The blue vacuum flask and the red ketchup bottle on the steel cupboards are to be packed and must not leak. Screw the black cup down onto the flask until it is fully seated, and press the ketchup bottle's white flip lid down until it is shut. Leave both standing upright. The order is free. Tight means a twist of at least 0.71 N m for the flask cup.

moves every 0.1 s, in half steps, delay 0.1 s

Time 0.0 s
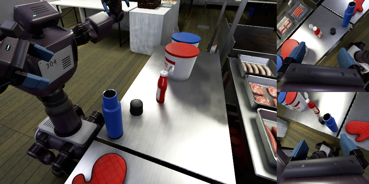C540 R438558342567566535521529407094e345548269 L480539453544566440411536474094e464563547

hold
R501500489499498498500 L502512506499506498500
R499498471500496494500 L505528517497514497500
R500498452501492491500 L511548524494522495500
R502500439503490489500 L516564524494530495500
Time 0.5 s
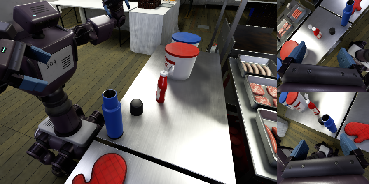C540 R438557336568563538526528408094e342555268 L481545456540564434409538481094e469578546

R505504434502490487500 L518574518494534494500
R507512433502490485500 L521576506494536494500
R510524436502490485500 L521578487498534494500
R514536443502490487500 L522578468503532495500
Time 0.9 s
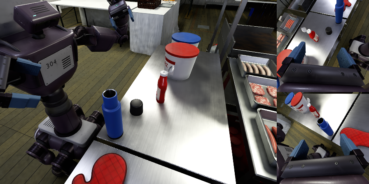C540 R440560322571554545536526411094e336571268 L485561457524559423409541504094e470607539

R519548459504488484500e480550504 L520572450511528495500
R522558476503488482500 L520566437522524495500
R524562490503490482500 L520558429528522496500
R523562501503490482500 L518548421530522495500
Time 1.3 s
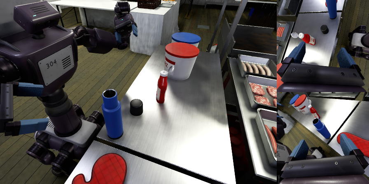C540 R445573316573543553548523415094e333581269 L490577442510571430414542531094e475609534

R522564512505488482500 L517542418530520495500e568444456
R522562518505488482500 L516538416530520495500e577452437
R522562523505488482500 L518534415529522493500e578462420
R522562525503488482500 L518534415529522493500e574470408
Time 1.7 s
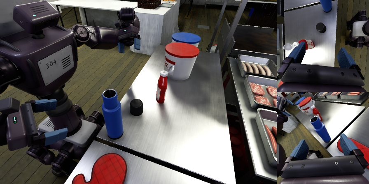C540 R450585320573532560557519420094e335592269 L493584426503583444422537551094e490599521

R522560525503490482500 L516536416528520496500e568480400
R522560525505490482500 L515540418528520496500
R525558528505488482500 L516548422530520495500e546476411
R526556530505488482500 L518554428529522493500e537470422
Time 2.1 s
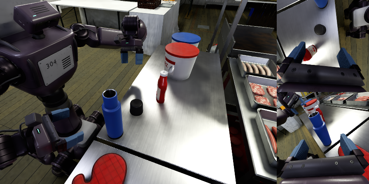C540 R456599326571518568567512427094e341609272 L496595406498594466435525572094e503595500

R525554532503488482500 L516562436527522494500e529466430
R526554536504488484500 L516572443528520496500e523476432
R530552537505488484500 L516576449528520496500e519488433
R529550539505488482500 L512582457527522494500e515486439
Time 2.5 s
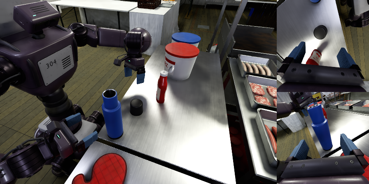C540 R462611334566506575575505434094e349629280 L499611394498599487449510585094e508590485

R528544537504490484500 L511580467525520494500e509494447
R525536532503492489500 L510570478520514496500
R518530526500496494500 L506558486511508496500
R515522521 L505546490506504498500
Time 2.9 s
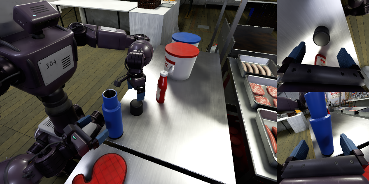C540 R467618341562500578578500438094e355641288 L501626389500600500458500591094e509591475

R510514512500500500500 L503530495
R504508507 L501516496
L501506498
R500500500
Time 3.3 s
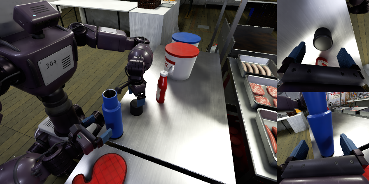C540 R468619342562500578578500438094e357642289 L502629388500600500458500591094e509593474

hold
hold
hold
R513500515 L500520500
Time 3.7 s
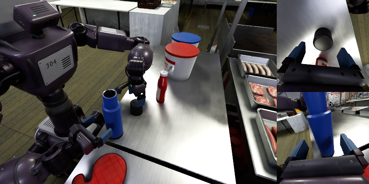C540 R468619342562500578578500438094e357642289 L502629388500600500458500591094e509593474

R526500532 L498540501
R536500543 L500554500
R537498545 L500554500
R531498539 L498548501
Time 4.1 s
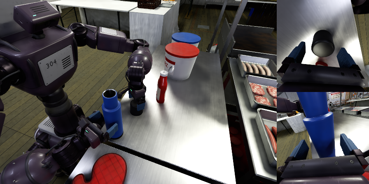C540 R475619350562500578578500438094e366643288 L501639388500600500458500591094e508598475

R526500530 L500540500
R519502521 L500528500
R513500515 L500520500
R505500509 L500510500
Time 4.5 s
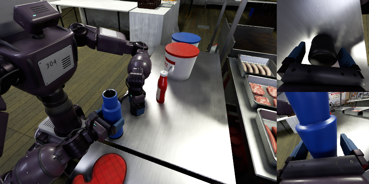C540 R479619356562500578578500438094e372643288 L501646388500600500458500591094e507602475

hold
R500500500
hold
R500500500499500498460 L500500500498500501460
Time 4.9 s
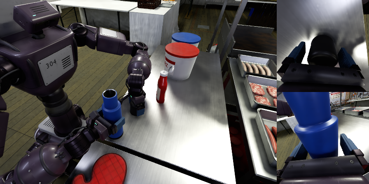C540 R479619356562500578578500438094e373643288 L501646388500600500458500591094e507602475

R500500500499500498460 L500500500498500501460
R500500500500500500460 L500500500500500500460
hold
R500500500500500500460
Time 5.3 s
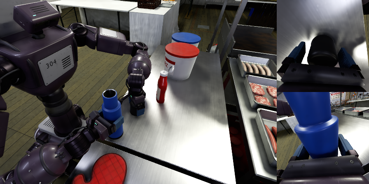C540 R479619356562500578578500438074e373644289 L501646388500600500458500591094e507602475

R500500500500500500490
R500500500500500500490
R500500500500500500490 L500500500500500500460
L500500500500500500490
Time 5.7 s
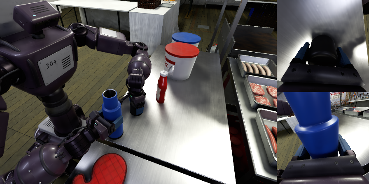C540 R479619356562500578578500438074e373644289 L501646388500600500458500591073e507602475

L500500500500500500490
L500500500500500500490
hold
hold
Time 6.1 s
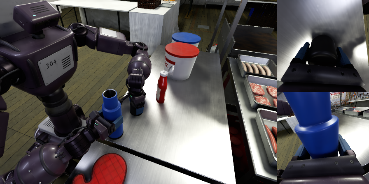C540 R479619356562500578578500438074e373644289 L501646388500600500458500591073e507602475

hold
hold
L498472499500498500500
L497442497500494500500
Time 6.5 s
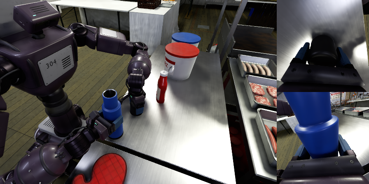C540 R479619356562500578578500438074e373644289 L501644388500600500457500590073e507601475

L496416495500480500500
L496404493500468500500
L496398493500462500500e514438485
L496400493500460500500e515422487
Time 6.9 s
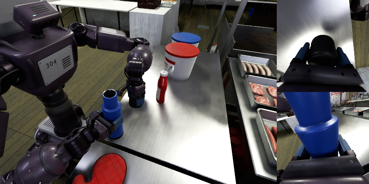C540 R479619356562500578578500438074e373644289 L500625387500600500439500580073e510591473

L496400493500460500500e513410488
L495398491500462500500e509408487
L490400488500462500500e504406484
L485402484500462500500e498408480
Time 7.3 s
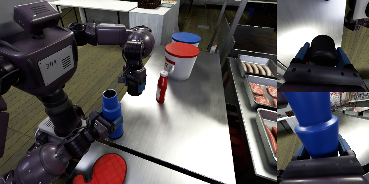C540 R479619356562500578578500438074e373644288 L498600385501600500417500555073e512571470

L477406474500462500500e494422468
L468412464501462502500e491422459
L456424453501462502500e487420450
L448434445500462500500e484432440
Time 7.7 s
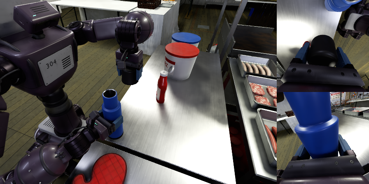C540 R479619356562500578578500438074e373644288 L491582376500600501404500529073e510553461

L439450437498462499500e481450432
L436466434498462501500
L441480439500466500500
L448492447500472500500
